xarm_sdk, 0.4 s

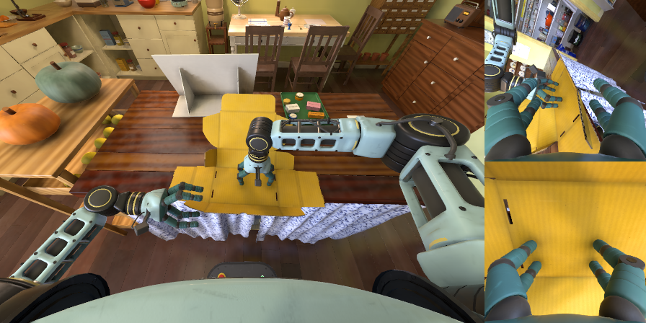R 421 -50 916, 1 0 -100, 4 100 0, 80, tips 18 -49 131, 19 48 131, -19 46 131, -19 -47 131. L 292 129 979, 2 -97 -26, -43 22 -88, 80, tips 19 48 131, 19 -48 131, -19 -48 131, -19 47 131. Base. Head -1 54. Camera 122 1 1425, 59 -1 -80, -1 -100 0
right.set_servo_cartesian([420.8, -49.6, 916.2, -179.8, 0.4, 177.8])
right.set_gripper_position(612)
right.move_thumb(18.1, -48.8, 131.0)
right.move_index(18.6, 47.8, 130.6)
right.move_middle(-18.6, 46.3, 130.7)
right.move_ring(-18.6, -46.7, 131.1)
left.set_servo_cartesian([292.1, 129.1, 979.2, -106.4, -24.1, -171.8])
left.set_gripper_position(611)
left.move_thumb(19.0, 48.3, 130.8)
left.move_index(18.6, -48.3, 131.2)
left.move_middle(-18.6, -47.9, 131.2)
left.move_ring(-18.6, 47.2, 131.1)
base.move(0.0, 0.0, 0.0)
head.move(-0.5, 53.6)

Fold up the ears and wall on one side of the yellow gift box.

right.set_servo_cartesian([419.8, -50.6, 903.1, -179.9, 0.0, 178.0])
right.set_gripper_position(588)
right.move_thumb(18.7, -46.3, 131.4)
right.move_index(18.6, 46.3, 131.5)
right.move_middle(-18.6, 47.0, 131.1)
right.move_ring(-18.6, -46.6, 131.5)
left.set_servo_cartesian([345.9, 127.4, 996.0, -113.6, -26.6, -173.2])
left.set_gripper_position(610)
left.move_index(18.6, -48.5, 131.2)
left.move_middle(-18.6, -47.9, 131.1)
left.move_ring(-18.6, 48.1, 131.2)
base.move(-0.1, 0.1, 0.0)
head.move(-0.4, 53.6)
